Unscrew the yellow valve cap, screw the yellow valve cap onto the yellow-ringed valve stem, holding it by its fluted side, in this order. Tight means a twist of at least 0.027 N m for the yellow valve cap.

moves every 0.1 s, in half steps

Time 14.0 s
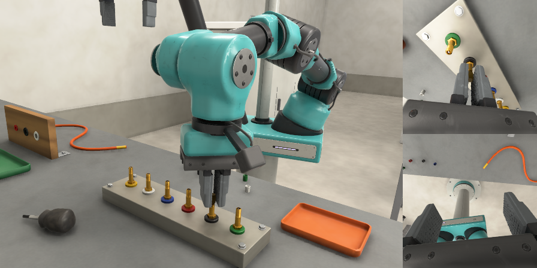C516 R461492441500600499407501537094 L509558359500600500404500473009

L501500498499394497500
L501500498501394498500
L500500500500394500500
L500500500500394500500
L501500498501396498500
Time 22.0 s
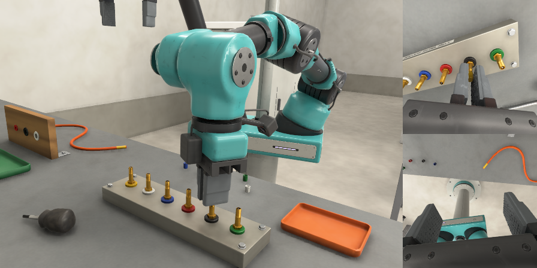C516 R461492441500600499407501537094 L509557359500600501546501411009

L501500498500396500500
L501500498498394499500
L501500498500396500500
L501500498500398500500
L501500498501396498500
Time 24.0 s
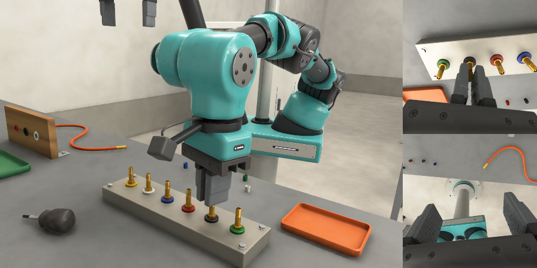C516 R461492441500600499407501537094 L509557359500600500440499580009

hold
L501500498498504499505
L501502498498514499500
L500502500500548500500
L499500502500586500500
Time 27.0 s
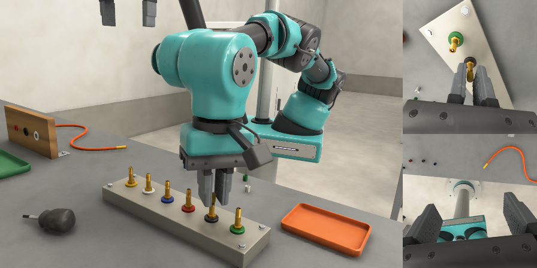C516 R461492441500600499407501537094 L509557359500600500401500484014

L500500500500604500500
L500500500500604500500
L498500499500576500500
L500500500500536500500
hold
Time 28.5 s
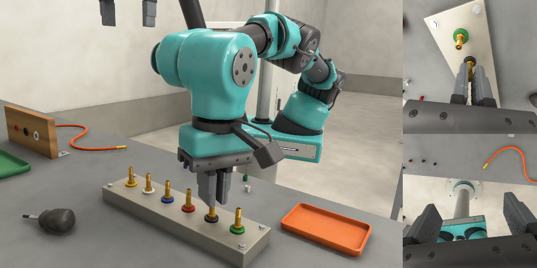C516 R461492441500600499407501537094 L509557359500600501415500447009

L501500498499394497500
L501500498500396500500
L501500498500394500500
L501500498501396498500
L501500498501394498500
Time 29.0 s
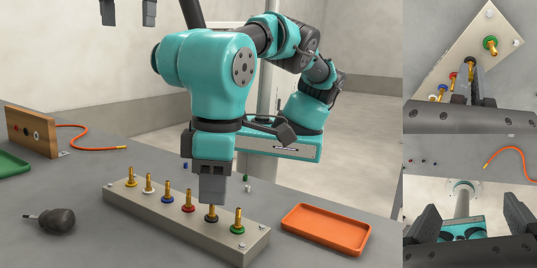C516 R461492441500600499407501537094 L509557359500600501497501400009

L501500498498394499500
L501500498498396499500
L501500498501396498500
L501500498501394498500
L501500498500392500500
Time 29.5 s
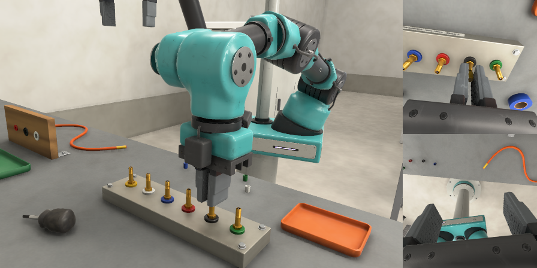C516 R461492441500600499407501537094 L509557359500600500582500442009

L501500498500396500500
L501500498501396498500
L501500498499396497500
L501500498498396499500
L501500498500392500500
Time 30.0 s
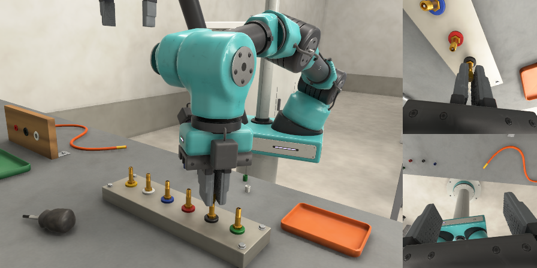C516 R461492441500600499407501537094 L509557359500600500593500537009

L501500498500396500500
L501500498501396498500
L501500498501396498500
L501500498498394499500
L501500498498394499500
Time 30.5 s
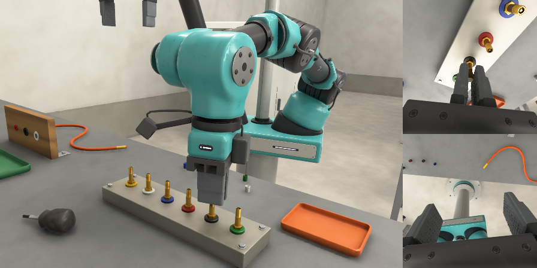C516 R461492441500600499407501537094 L509557359500600500530500595009

L501500498501396498500
L501500498501396498500
L501500498498398499500
L501500498498422499500
L501500498500464500500
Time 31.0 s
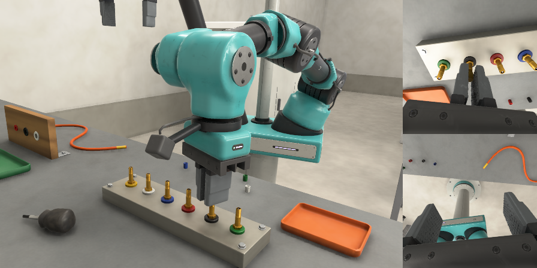C516 R461492441500600499407501537094 L509557359500600500441500581009

hold
hold
L501500498500504500505
L501500498500514500500
L501500498498550499500
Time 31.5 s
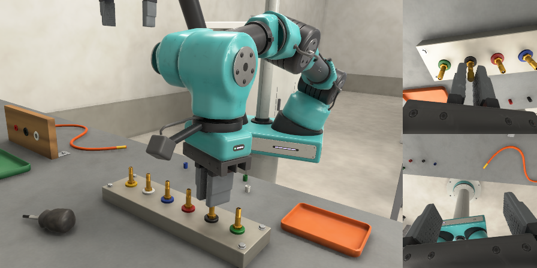C516 R461492441500600499407501537094 L509557359500600500447500585014

L500500500498586499500
L499500502499602502500
L499502502501602503500
L500500500500606500500
L500500500500606500500
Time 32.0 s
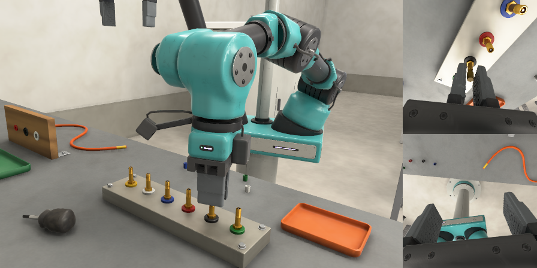C516 R461492441500600499407501537094 L509557359500600500539500592014

L500500500500606500500
L500500500499604502500
L500500500499602502500
L500500500500606500500
L500502500500606500500
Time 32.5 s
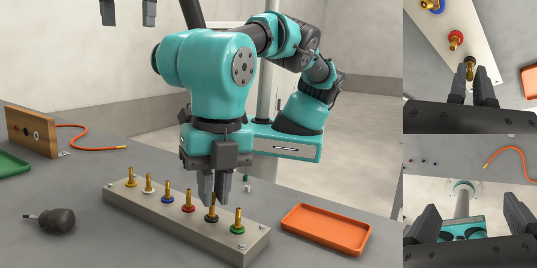C516 R461492441500600499407501537094 L509557359500600500598500518014

L500500500500604500500
L500498500500604500500
L500500500500606500500
L500500500499604502500
L500500500499602502500
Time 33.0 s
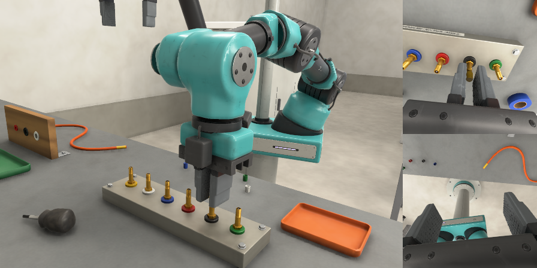C516 R461492441500600499407501537094 L509557359500600500569500428014

L500500500500606500500
L500500500500604500500
L500500500500602500500
L500500500500604500500
L500502500500606500500
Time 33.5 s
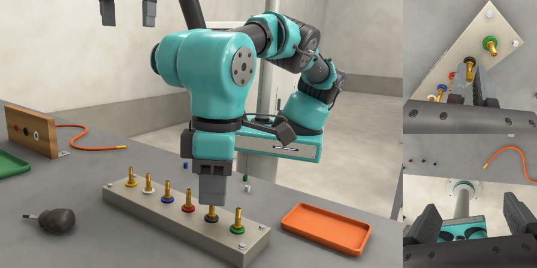C516 R461492441500600499407501537094 L509557359500600500478500402014

L500500500499604502500
L500498500499606502500
L500500500500604500500
L500500500500604500500
L500500500499606502500
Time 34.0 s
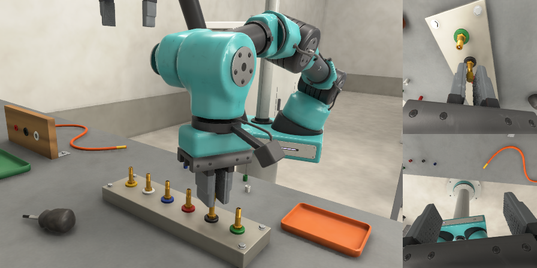C516 R461492441500600499407501537094 L509557359500600500406500465014

L500500500499606502500
L500500500500604500500
L500500500500604500500
L500500500500578500500
L500500500500536500500
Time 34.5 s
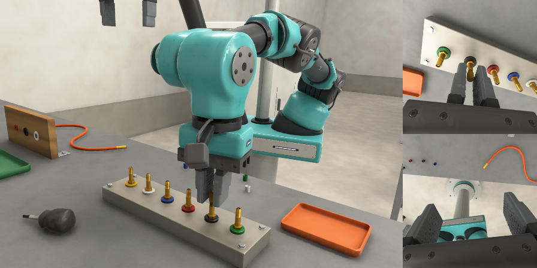C516 R461492441500600499407501537094 L509557359500600500411500546014

hold
hold
L500500500500498500495
L500500500500496500500
L500500500500488500497
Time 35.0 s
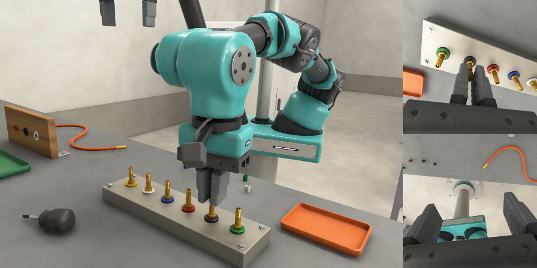C516 R461492441500600499407501537094 L509557359500600500410500545009

L501500498500452500500
L501500498500416500497
L501500498500400500500
L501502498500394500500
L501502498501394498500
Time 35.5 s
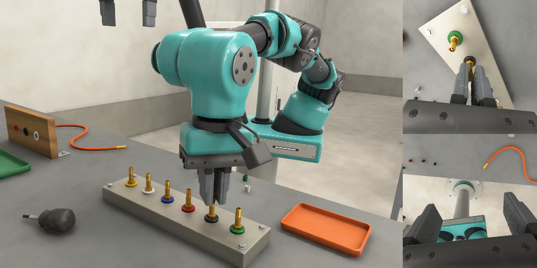C516 R461492441500600499407501537094 L509557359500600500403500475009

L501500498501396498500
L501500498499394497500
L501502498499394497500
L501500498500394500500
L501500498500396500500
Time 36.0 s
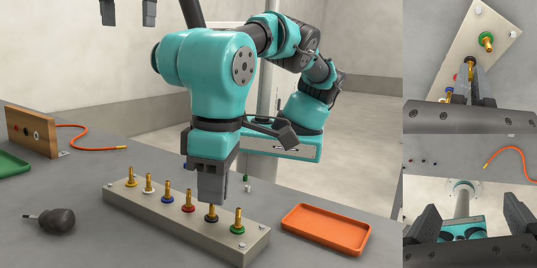C516 R461492441500600499407501537094 L509557359500600500478500402009

L501500498501396498500
L501500498499396497500
L501500498498394499500
L501500498500394500500
L501502498500396500500
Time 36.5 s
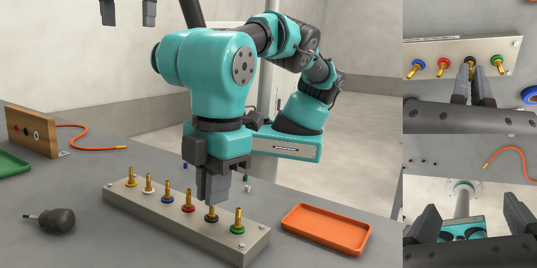C516 R461492441500600499407501537094 L509557359500600500561500421009

L501502498501394498500
L501502498501394498500
L501500498500394500500
L501500498498396499500
L501500498499394497500
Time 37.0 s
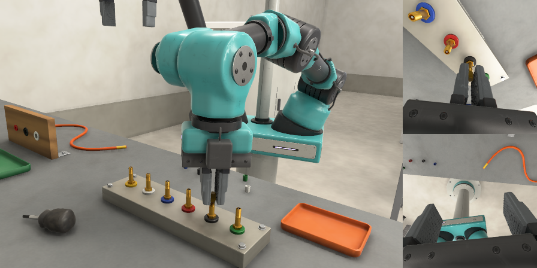C516 R461492441500600499407501537094 L509557359500600500598500518009

L501502498501398498500
L501502498500396500500
L501500498500394500500
L501502498500394500500
L501502498499396497500
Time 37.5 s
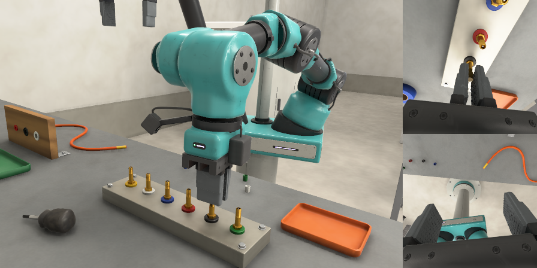C516 R461492441500600499407501537094 L509557359499600500549500587009

L501502498499394497500
L501500498500396500500
L501500498500396500500
L501502498501394498500
L501502498501422498500
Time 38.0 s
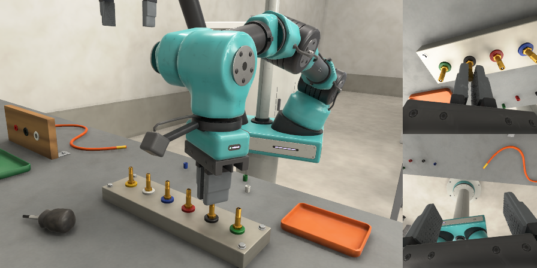C516 R461492441500600499407501537094 L509557359500600501447499585009

L501502498498464499500
hold
hold
L501502498500502500505
L501502498500504500500
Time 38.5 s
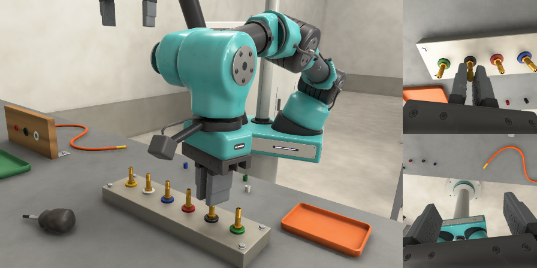C516 R461492441500600499407501537094 L509557359500600500440500580012

L500500500500514500500
L499498502500550500500
L500500500499586502500
L500500500499600502500
L500500500500602500500
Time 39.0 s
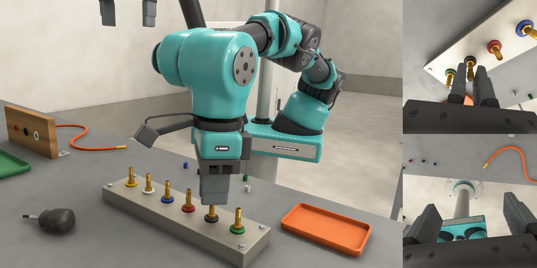C516 R461492441500600499407501537094 L509557359500600500500500600014

L500500500500606500500
L500502500499606502500
L500500500499604502500
L500500500500604500500
L500500500500604500500
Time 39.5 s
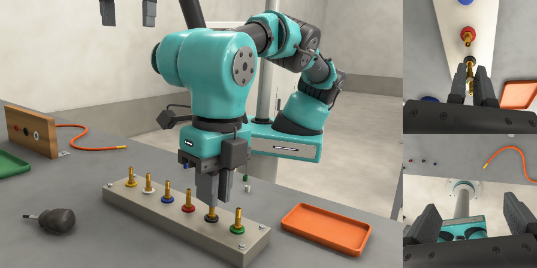C516 R461492441500600499407501537094 L509557359500600500584500555014

L500500500500606500500
L500500500500606500500
L500500500499602502500
L500500500499602502500
L500500500500606500500
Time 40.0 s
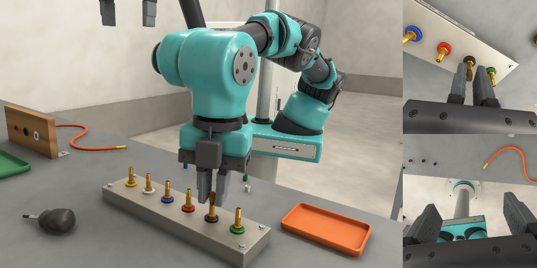C516 R461492441500600499407501537094 L509557359500600500592500460014

L500500500500606500500
L500500500500604500500
L500500500500604500500
L500500500499606502500
L500498500499606502500
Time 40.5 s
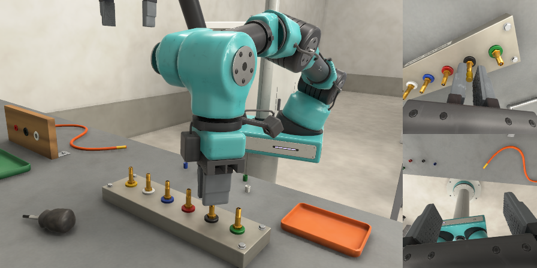C516 R461492441500600499407501537094 L509557359500600500518500402014

L500500500500606500500
L500502500500606500500
L500500500500606500500
L500500500499604502500
L498500499499604502500
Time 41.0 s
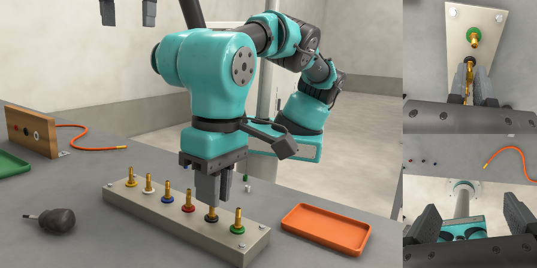C516 R461492441500600499407501537094 L509557359500600500427500431014

L501500498500602500500
L500500500500606500500
L500500500499606502500
L500498500499606502500
L500500500500606500500
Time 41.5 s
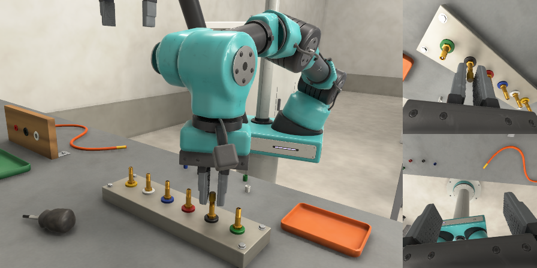C516 R461492441500600499407501537094 L509557359500600500403500523014

L500500500500576500500
L500502500500536500500
L500500500
hold
L500500500500498500495
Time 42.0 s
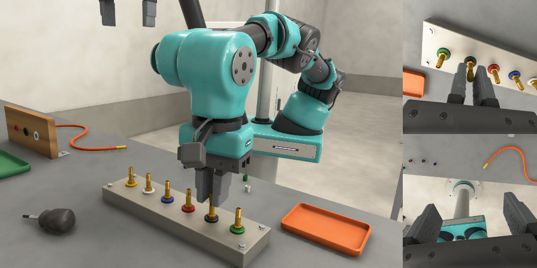C516 R461492441500600499407501537094 L509557359500600500412500547014

hold
L500500500500494500497
L500500500500466500500
L500500500500428500500
L500500500500404500497
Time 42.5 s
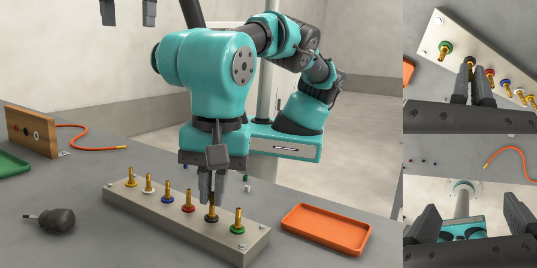C516 R461492441500600499407501537094 L509557359500600500401500511009

L500500500501396498500
L500500500501396498500
L500500500500394500500
L500500500500394500500
L500500500501398498500
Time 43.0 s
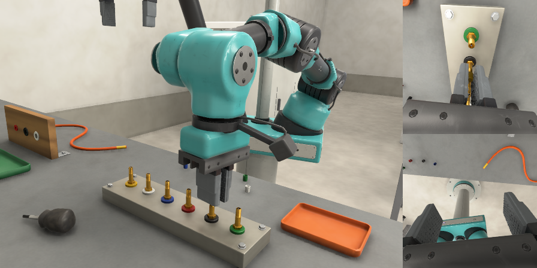C516 R461492441500600499407501537094 L509557359500600500428500430009

L500500500501396498500
L500500500500396500500
L500500500500394500500
L500500500501394498500
L500500500501396498500
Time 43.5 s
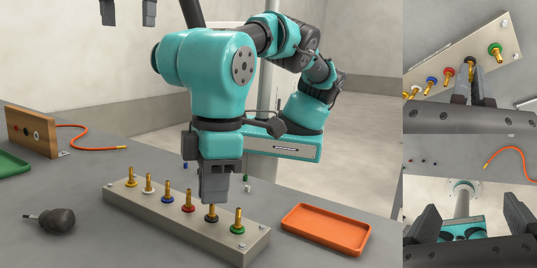C516 R461492441500600499407501537094 L509557359500600500528500404009

L500500500500394500500
L501500498500394500500
L501500498500394500500
L501500498501394498500
L501500498501398498500
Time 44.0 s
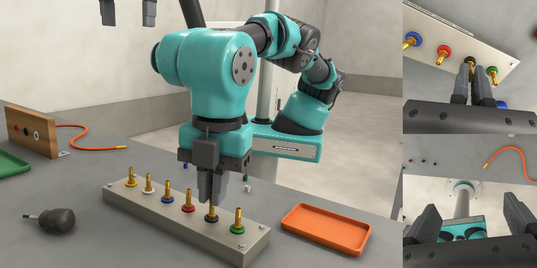C516 R461492441500600499407501537094 L509557359500600500593500462009

L501500498498398499500
L501500498498394499500
L501500498500394500500
L501500498500396500500
L501500498501396498500
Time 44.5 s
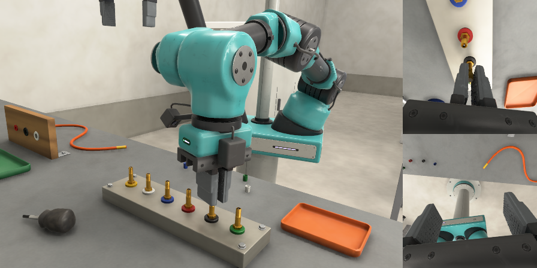C516 R461492441500600499407501537094 L509557359500600500577500564009

L501500498501394498500
L501500498500396500500
L501500498500394500500
L501500498501394498500
L501500498499396497500
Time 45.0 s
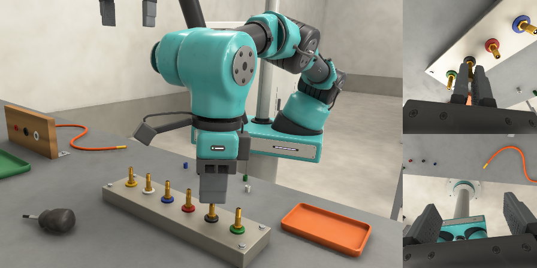C516 R461492441500600499407501537094 L509557359500600501489499599009

L501500498499398497500
L503500499500408500500
L503500499500448500500
hold
hold
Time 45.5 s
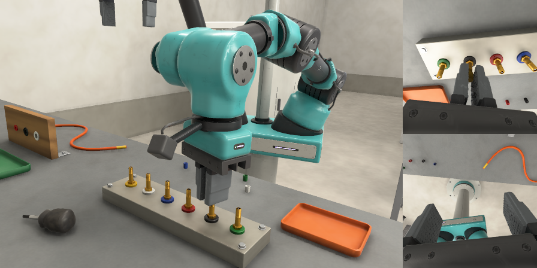C516 R461492441500600499407501537094 L509557359500600500441500580009

L501500498500504500505
L501500498500514500500
L500500500500548500500
L499500502498584499500
L500500500499600502500
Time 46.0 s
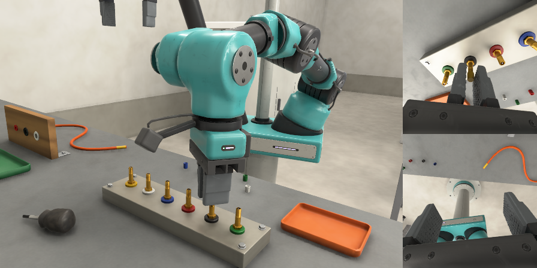C516 R461492441500600499407501537094 L509557359500600500481500598014

L500500500499604502500
L500502500500604500500
L499500502500604500500
L500500500500604500500
L500498500499604502500
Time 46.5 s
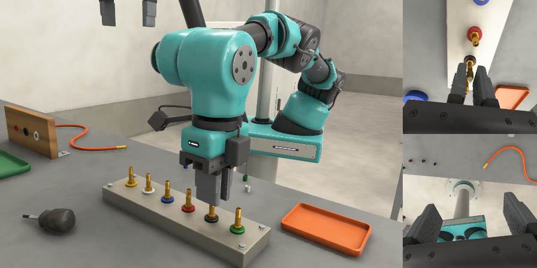C516 R461492441500600499407501537094 L509557359500600500572500570014

L500502500499602502500
L500500500500602500500
L500500500500604500500
L500500500500604500500
L500500500500604500500
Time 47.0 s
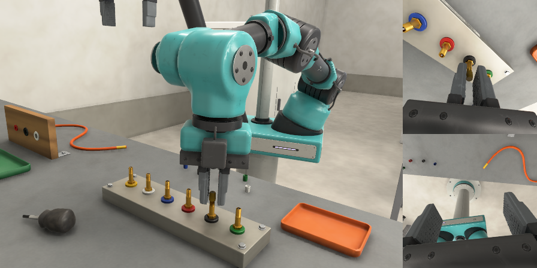C516 R461492441500600499407501537094 L509557359500600500598500480014

L500500500500604500500
L500500500499604502500
L500500500499604502500
L500500500500604500500
L500500500500604500500
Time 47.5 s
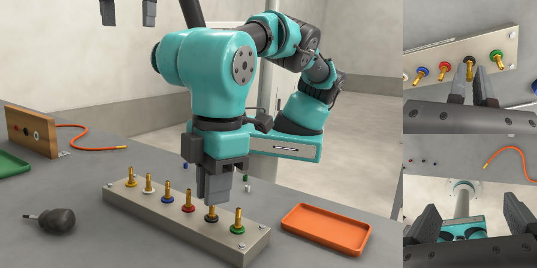C516 R461492441500600499407501537094 L509557359500600500537500407014

L500500500500602500500
L500500500500602500500
L500500500500596500500
L500500500499560502500
L500500500499522502500
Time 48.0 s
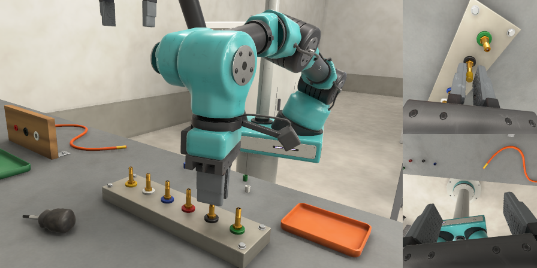C516 R461492441500600499407501537094 L509557359500600500463500407014

hold
hold
L500500500500496500495
L500500500501488498500
L500500500501452498497
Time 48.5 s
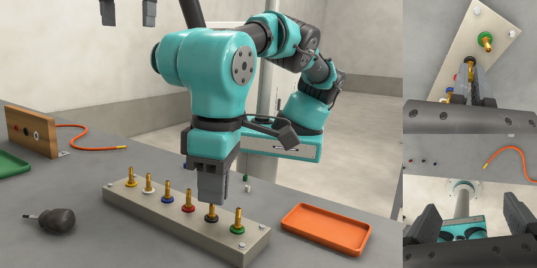C516 R461492441500600499407501537094 L509557359501600500471500404009

L500500500500416500500
L500500500500400500500
L500500500500396500497
L501500498500394500500
L499500497501396498500
